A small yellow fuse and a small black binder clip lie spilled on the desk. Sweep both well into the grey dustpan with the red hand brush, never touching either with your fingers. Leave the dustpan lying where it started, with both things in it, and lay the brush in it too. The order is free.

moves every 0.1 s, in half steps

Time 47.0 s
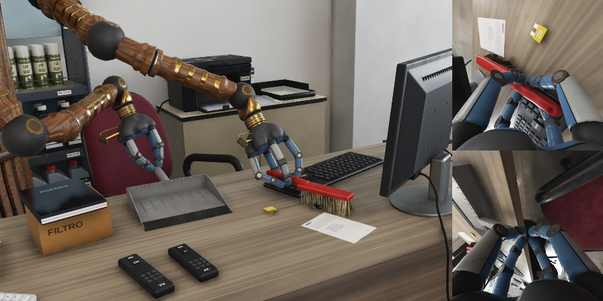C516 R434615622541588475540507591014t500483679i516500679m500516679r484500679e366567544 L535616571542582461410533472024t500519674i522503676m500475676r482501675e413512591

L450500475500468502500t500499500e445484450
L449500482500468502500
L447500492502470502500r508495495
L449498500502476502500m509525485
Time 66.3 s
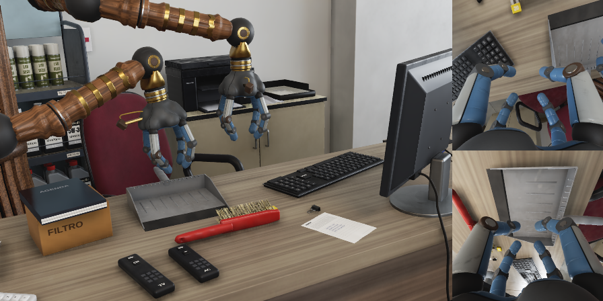C516 R457597566517599499538495592049t500466678i535500678m500534679r466500678e363557511 L507583592500600500441500419073t500547679i547500679m500454679r453500679e408486580

R545506401511500512500 L529496574500464500500e548502535
R545506399511502512500 L518496549502476498500e533504524
R545508399511500512500 L507496523
R543508400513500512500
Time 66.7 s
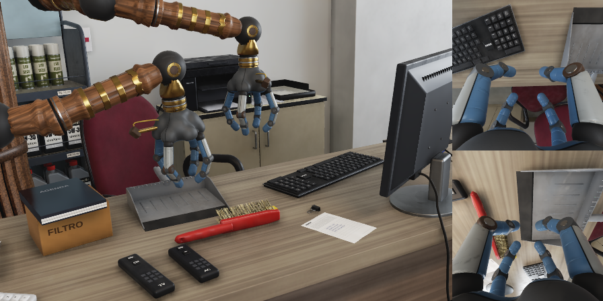C516 R468599541505599509539490592053t500464678i536500678m500536679r464500679e367549504 L514582606500600500462500407073t500547679i547500679m500454679r453500679e414486584

R543510400513500512500 L498498500500500500500
R543510402510500510500
R541510410508500511500
R539510421508500509500
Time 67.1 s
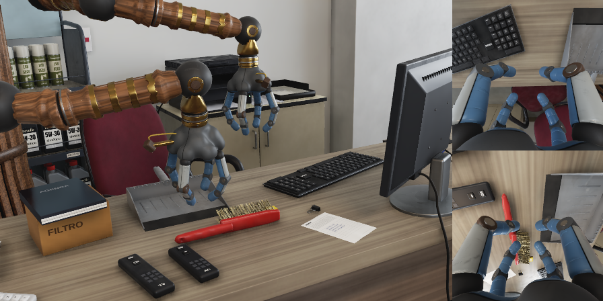C516 R477602519495598519540485590053t500464678i536500678m500536679r464500679e376538501 L514582606500600500462500407073t500547679i547500679m500454679r453500679e414486584

R529522439507500507500
R516542460503500505500
R505552483500502502500
R498548502
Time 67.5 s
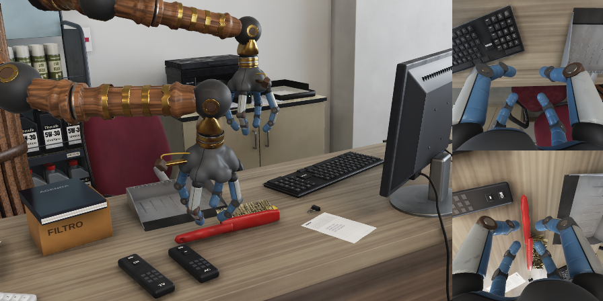C516 R482610509490597524541482589053t500464678i536500678m500536679r464500679e384530505 L514582606500600500462500407073t500547679i547500679m500454679r453500679e414486584

R495544513
R493544516
R493542514e509502516
R494536511
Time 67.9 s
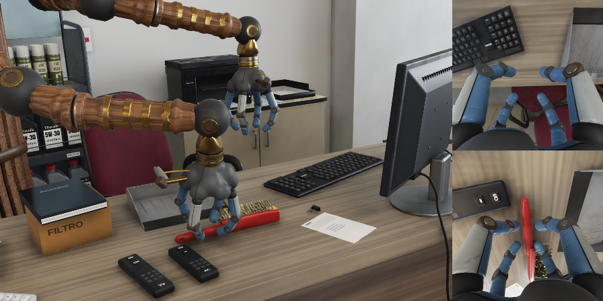C516 R481620512491597524541482589053t500464678i536500678m500536679r464500679e385533507 L513582606500600500462500407073t500547679i547500679m500454679r453500679e414486584

R495522507t500505500i495500500m500495500r505500500
Rt500511500i489500500m500501500r511500500
Rt500510501i489500500m500501500r511500500
Rt500510501i488500500r511500500
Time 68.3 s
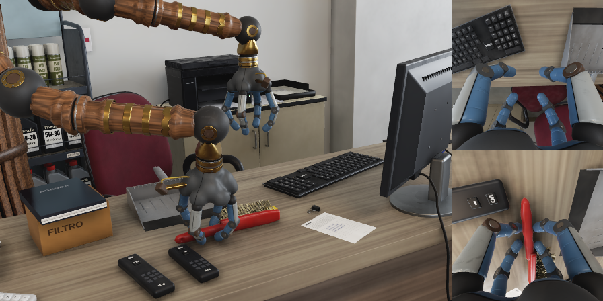C516 R481623512491597523541483589044t500471678i530500679m500535679r471500679e384534508 L513582606500600500462500407073t500547679i547500679m500454679r453500679e414486584

Rt500501499i495500497m500493498r503500498
Rt500507495i486498492m500483494r510500493
Rt500513491i477497485m500474489r518500488
Rt500515491i476497486r519501489
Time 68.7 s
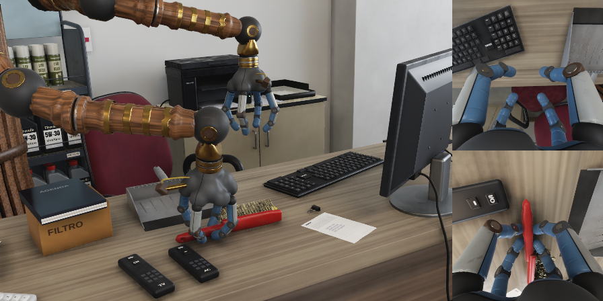C516 R480624512491597523541483589036t500475678i526502678m501530677r478499676e385534508 L514582606500600500462500407073t500547679i547500679m500454679r453500679e414486584

Ri478496487m497484492r517502490
Ri479494488m496487493
Ri479493488
Ri479492488m495487493
hold
Ri479491488r516503491
R496496503
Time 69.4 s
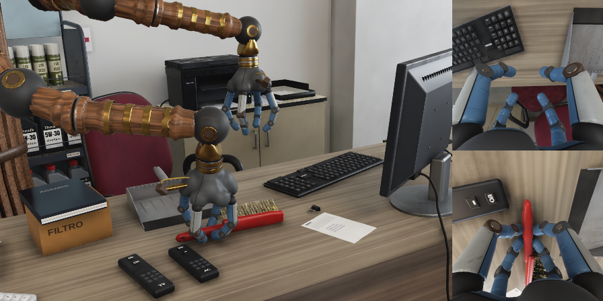C516 R481624512491597523541482589031t500476677i524502676m502526676r479498675e384534508 L514582606500600500462500407073t500547679i547500679m500454679r453500679e414486584

R495494505i479489488m494488494 L499500504
hold
hold
R496492503t500514491i479488488r516504491 L498498502
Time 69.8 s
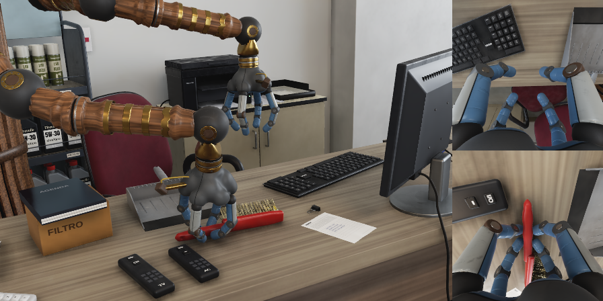C516 R480623513491597523541482589031t500475677i524502676m502526676r479497675e384534508 L514582606500600500462500407073t500547679i547500679m500454679r453500679e414486584

R496472503
R498450500t500515491i479486488
R498436500
R497430505498498498500
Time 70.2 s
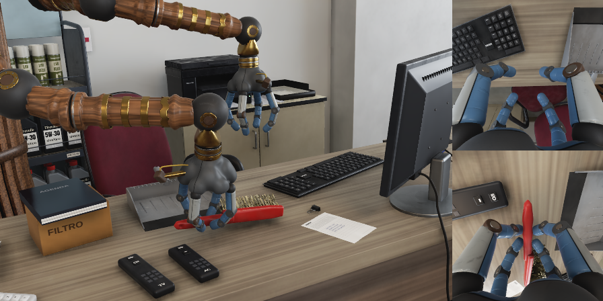C516 R480615512491597523541483589031t500476676i524502676m501526676r478497676e382534505 L514582606500600500462500407073t500547679i547500679m500454679r453500679e414486584

R493440507484498493500
R490454510471500487500i480485488m494488494r517506491
R487470515462500483500
R487482517458498482500e473518489
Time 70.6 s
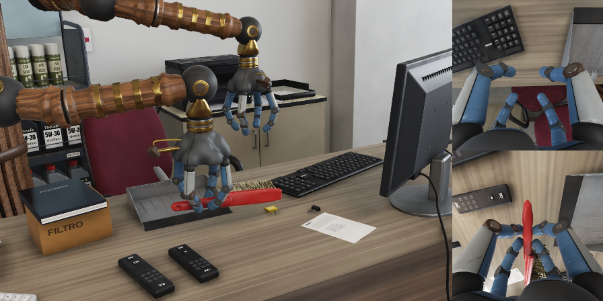C516 R479605513499600503540498592031t500476676i524502676m501526676r478497676e375538500 L514582606500600500462500407073t500547679i547500679m500454679r453500679e414486584

R487490517455498480500
R487494517455500478500t500514492
R485498517457500480500
R487500517457500480500
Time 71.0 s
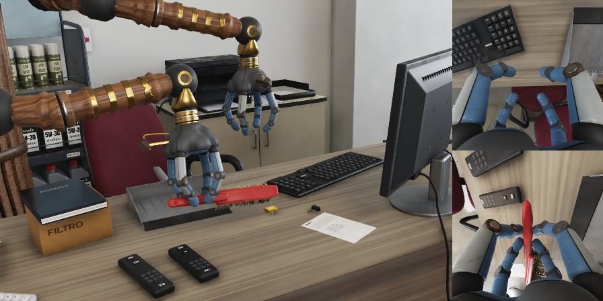C516 R477604515512594469541524588031t500475676i524502676m502526676r479497676e370542500 L514582606500600500462500407073t500547679i547500679m500454679r453500679e414486584

R487500515455500478500m492488493
R487502515455500478500
R487504517457500478500
R487506515455500478500
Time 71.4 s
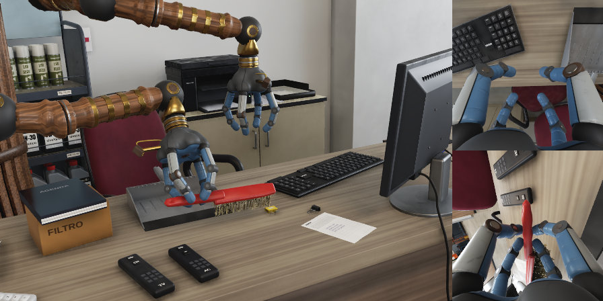C516 R475604517524579443545543578031t500475676i524501676m502526676r479498676e369546503 L514582606500600500462500407073t500547679i547500679m500454679r453500679e414486584

R487506515455500478500
R488508513455500478500e520504531
R488508513457500480500
R490506510460502482500i480486489m490488494r516505491
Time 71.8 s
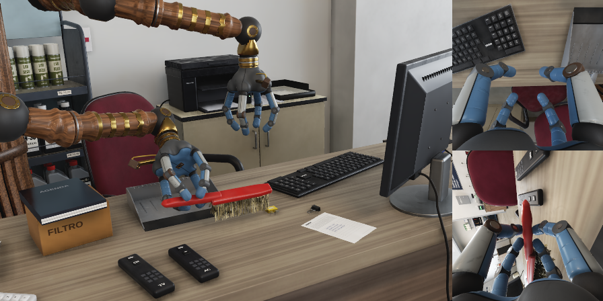C516 R473605519535547419554561558031t500475676i524501676m503526676r479498676e373547509 L514582606500600500462500407073t500547679i547500679m500454679r453500679e414486584

R491504508471502486500
R493500505484500489500
R495498503488500492500
R496500503491500494500t501515492i480487489m488488494r515504491
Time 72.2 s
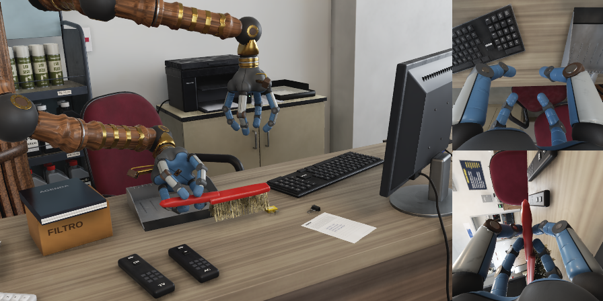C516 R472605520537531412558565548031t500475676i525501676m503526676r479498676e375548514 L514582606500600500462500407073t500547679i547500679m500454679r453500679e414486584

R496498503495500495500
hold
R498498502
hold
R498498502500500498500
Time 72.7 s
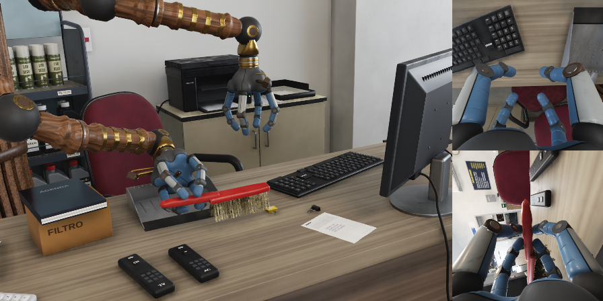C516 R472605520537527411560566545031t500475677i525501676m503526676r479498676e375549515 L514582606500600500462500407073t500547679i547500679m500454679r453500679e414486584

R498508500496500499500m487489494
R498518500492500500500
R498524502488500500500
R498526502488500500500t501516491m486489494
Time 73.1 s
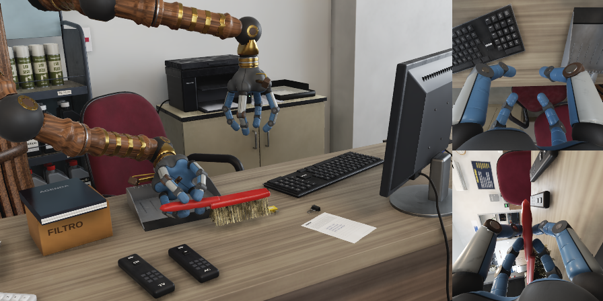C516 R472609519537522410559569541031t500475677i525501676m502526676r479498676e376550518 L514582606500600500462500407073t500547679i547500679m500454679r453500679e414486584

R496522503494500499500
R496514503
R498510502
R498508500500500500500t501512494i485495493m495491496r512503494
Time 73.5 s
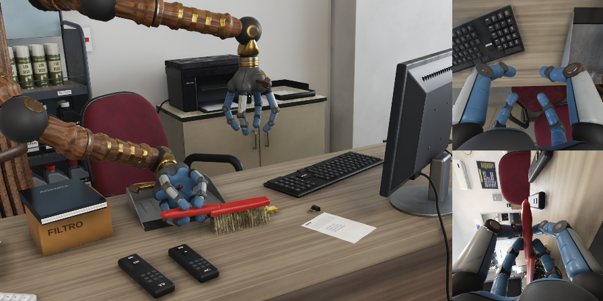C516 R472613520537519409559571539031t500475677i524501676m502526676r479498676e377552522 L514582606500600500462500407073t500547679i547500679m500454679r453500679e414486584

Rt500504498i495496498m497497499r504501498
Rt500499500i501500500m501501500r500501500
Rt500499500i501499500m500502500r499501500
Rt500499500i502499500m500503500r498502500
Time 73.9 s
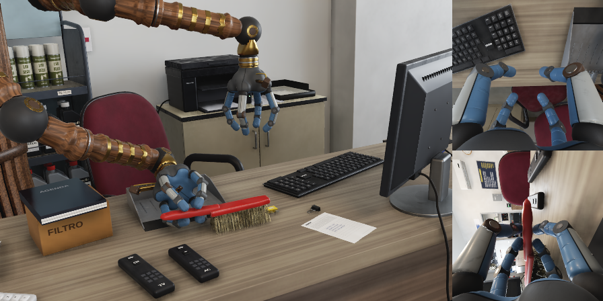C516 R472614520537519409559571539034t500473677i526502677m503527676r478496676e377552522 L514582606500600500462500407073t500547679i547500679m500454679r453500679e414486584

Rt500498500i502499500m499503501r498502500
Rt500494500i507499501m499507501r491502501
Rt500489500i512498501m499509501r485503501
Rt500488501i510499502m499508502r483504502
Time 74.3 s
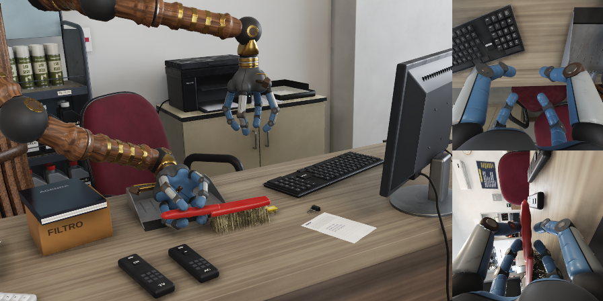C516 R472614520537519409559571539047t500467677i532501677m502533677r470498677e377552522 L514582606500600500462500407073t500547679i547500679m500454679r453500679e414486584

Rm499505502r491502502
R498498502t500498501m499503501
R493496507t500502501
R489494515m499501500
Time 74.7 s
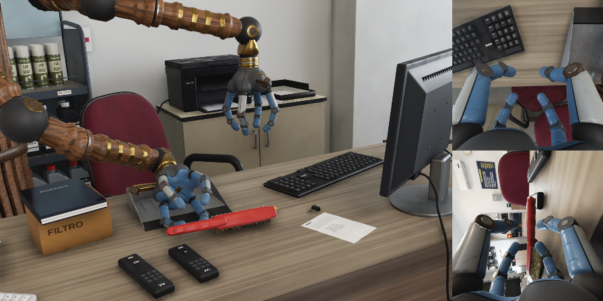C516 R471614520537519409559571539059t500460679i538500679m501538679r461500679e377552522 L514582606500600500462500407073t500547679i547500679m500454679r453500679e414486584

R483492526
R479490537
R478488543
R480484543
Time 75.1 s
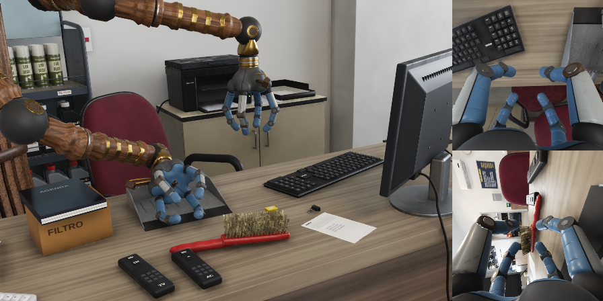C516 R467612527537519409559571539057t500462679i538500679m500538679r461500679e376553524 L514582606500600500462500407073t500547679i547500679m500454679r453500679e414486584

R485482536
R488482523
R494488511e509494506
hold
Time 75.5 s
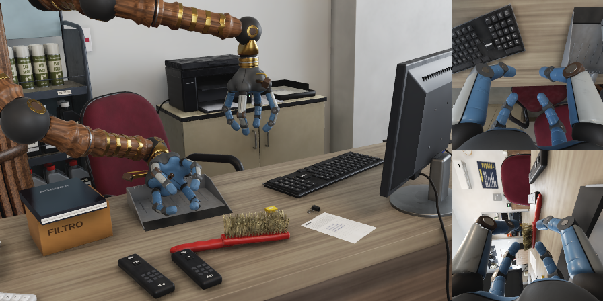C516 R465609533537519409559571539057t500462679i538500679m500538679r461500679e377553525 L514582606500600500462500407073t500547679i547500679m500454679r453500679e414486584

hold
hold
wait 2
R498500500
hold
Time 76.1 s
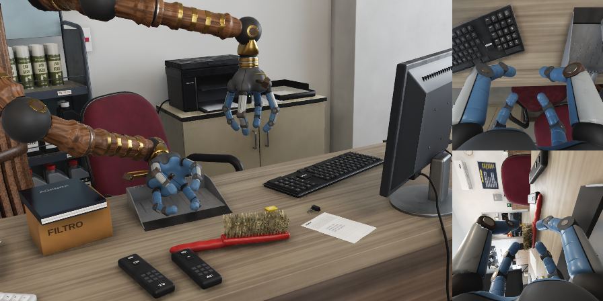C516 R465609533537519409559571539057t500462679i538500679m500538679r461500679e377553525 L514582606500600500462500407073t500547679i547500679m500454679r453500679e414486584

R498500502
hold
hold
hold
R511476485511502502500t500497500i503500500m500503500r498500500
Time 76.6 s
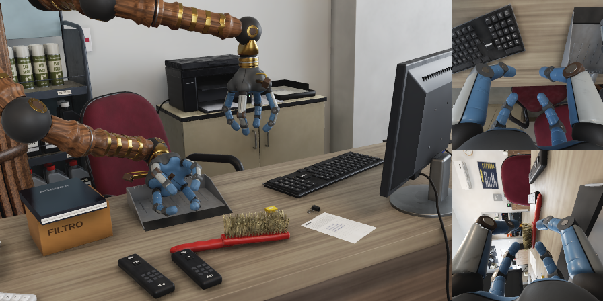C516 R465610533537519409559571539057t500462679i538500679m500538679r461500679e377553526 L514582606500600500462500407073t500547679i547500679m500454679r453500679e414486584

R525458471522502506500
R534454458529504511500t500495500i506500500m500505500r495500500
R536462458533504512500t500498500i503500500m500502500r498500500 L498498500
R540470457537504511500t500495500i506500500m500506500r494500500
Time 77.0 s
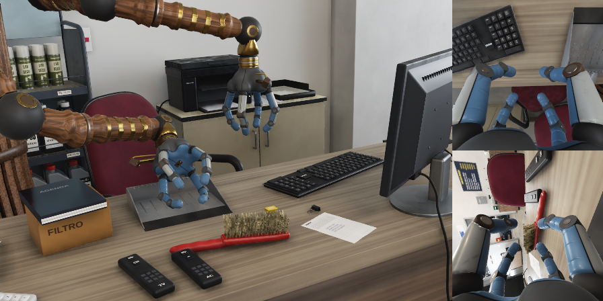C516 R471603526533536413556566549065t500457679i542500679m500542679r458500679e377548515 L514582606500600500462500407073t500547679i547500679m500454679r453500679e414486584

R544476456541504512500t500498500i502500500m500503500r498500500
R546480456544504514500t500494500i506500500m500506500r494500500
R547486458546504515500t500498500i502500500m500502500r498500500e511470475
R547490462548504515500t500494500i506500500m500506500r494500500e519468482
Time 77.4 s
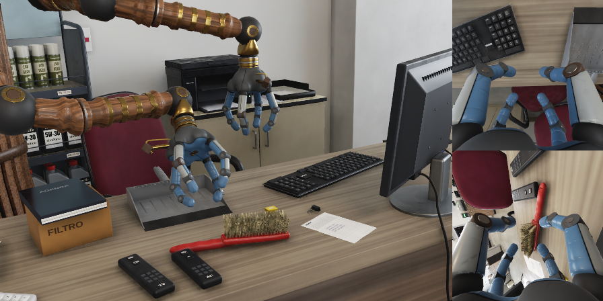C516 R482600516524568431552551568076t500452679i548500679m500547679r453500679e377543509 L514582606500600500462500407073t500547679i547500679m500454679r453500679e414486584

R546492464548506515500t500498500i502500500m500502500r498500500e523468491
R545494471548506515500t500494500i507500500m500507500r493500500e528464498
R545494472546504513500t500498500i502500500m500502500r498500500
R542494475545504511500t500493500i507500500m500507500r493500500
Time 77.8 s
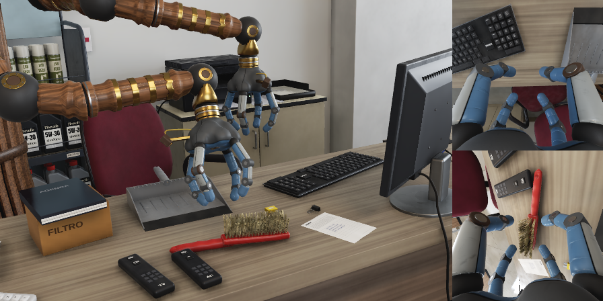C516 R492600509512590459551530581086t500447679i553500679m500553679r447500679e383535507 L514582606500600500462500407073t500547679i547500679m500454679r453500679e414486584

R540492478543504512500t500498500i502500500m500502500r498500500
R537490480539504513500t500493500i507500500m500507500r493500500
R532488485535504509500t500499500i502500500m500502500r498500500
R526488489530502506500t500496500i505500500m500505500r495500500
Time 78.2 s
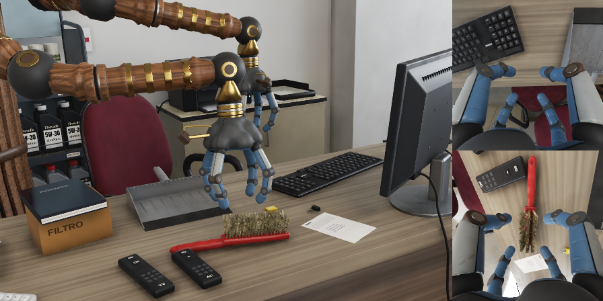C516 R500599506503599488552509585097t500442679i558500679m500558679r442500679e393523511 L514582606500600500462500407073t500547679i547500679m500454679r453500679e414486584

R522488489526502505500
R511490496515502503500
hold
hold
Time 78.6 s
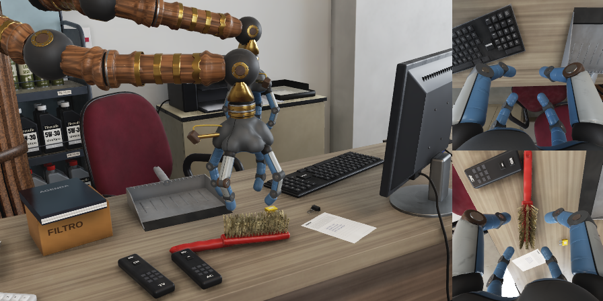C516 R504597504500600501553500585101t500440679i560500679m500560679r440500679e400515516 L514582606500600500462500407073t500547679i547500679m500454679r453500679e414486584

hold
hold
hold
R493498504
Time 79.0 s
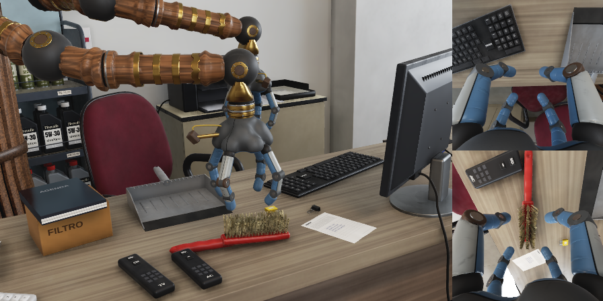C516 R504597504500600500553500585101t500440679i561500679m500561679r440500679e399515516 L514582606500600500462500407073t500547679i547500679m500454679r453500679e414486584

hold
hold
hold
R496500503 L498502502
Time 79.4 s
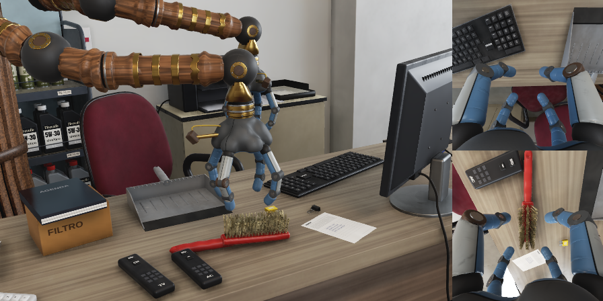C516 R503598504500600500553500585101t500440679i561500679m500561679r440500679e399516515 L514582606500600500462500407073t500547679i547500679m500454679r453500679e414486584

R496510503e513498516 L498512502e510518508
R495524503e513516514 L498528502e510534508
R495540503e514526518 L498542502e508548509
R496544503e514526520 L498544502e508550509
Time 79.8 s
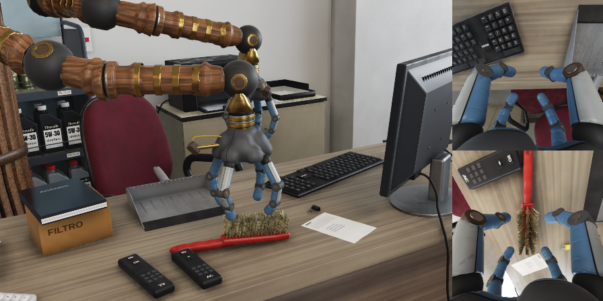C516 R503605504500600500553500585101t500440679i561500679m500561679r440500679e399521516 L514590606500600500462500407073t500547679i547500679m500454679r453500679e414492584

R496540503e514526518 L498540502e508544509
R495534503e511526514 L498534502e507542507
R495528503e511524514 L498530502e507540507
R495530503e513522514 L496532503e507538507
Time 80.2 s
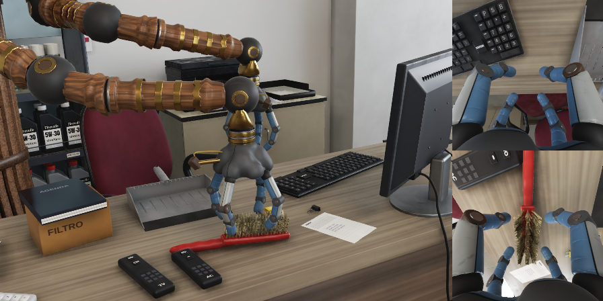C516 R503613504500600500553500585101t500440679i561500679m500561679r440500679e399529516 L514598606500600500462500407073t500547679i547500679m500454679r453500679e414500584

R495532503e513522514 L498532502e509538506
R496528501e511524514 L498530502e509538506
R496530503e511524514 L498532502e507540507
R495530503e511524514 L498530502e507540507
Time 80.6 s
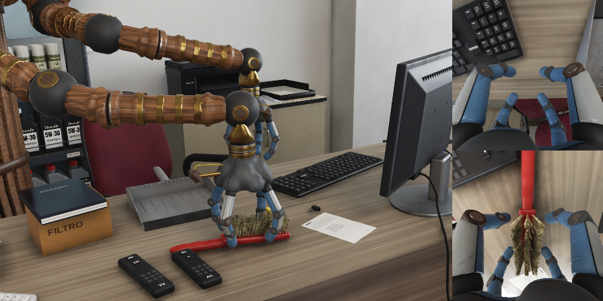C516 R503621505500600500553500585101t500440679i561500679m500561679r440500679e399536516 L514606606500600500462500407073t500547679i547500679m500454679r453500679e414507584

R495518503e510522508 L498520502e507532507
Re510508508 Le507518505
hold
R496496501
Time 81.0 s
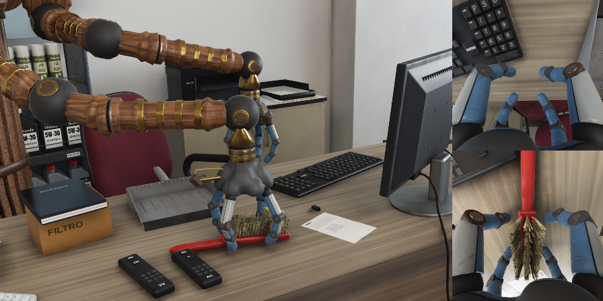C516 R503622504500600500553500585101t500440679i561500679m500561679r440500679e399541515 L514607606500600500462500407073t500547679i547500679m500454679r453500679e414511584

hold
L498502502
R496500503t500501500i499500500r501500500
R496506503t500505499i493500499m500494499r507500499
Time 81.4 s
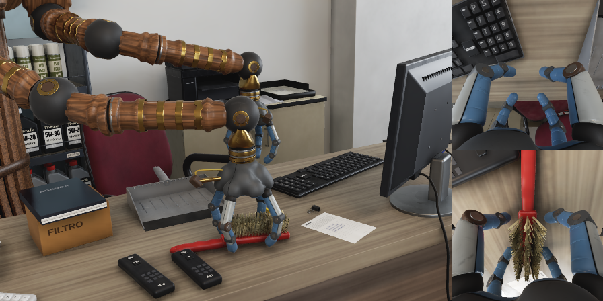C516 R504623504500600500553500585101t500440679i560500679m500561679r440500679e399540516 L514607606500600500462500407073t500547679i547500679m500454679r453500679e414511584

R495508503500502500500t500502500i499500500m500499500r501500500
R495506503t500504500i496500500m500495500r504500500
R496504503t500505499i494500499m500494499r506500499
R496500503t500501500i499500500m500499500r501500500
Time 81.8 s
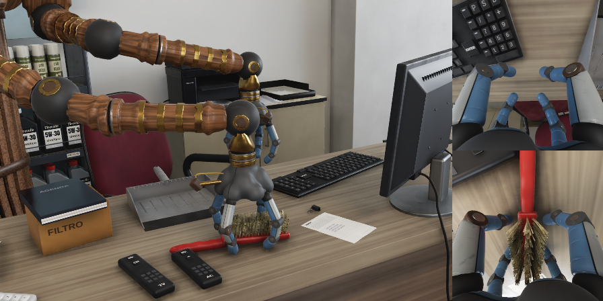C516 R503625504500600500554500584089t500446678i554500678m500554678r446500678e400540517 L514607606500600500462500407073t500547679i547500679m500454679r453500679e414511584

Rt500503500i496500500m500497500r503500500
Rt500499501i501500501m500501501r499500501
Rt500504500i496500500m500497500r504500500
Rt500509500i492500500m500492500r509500500
Rt500513500i488500500m500488500r512500500
Rt500512500i488500500m500489500r512500500
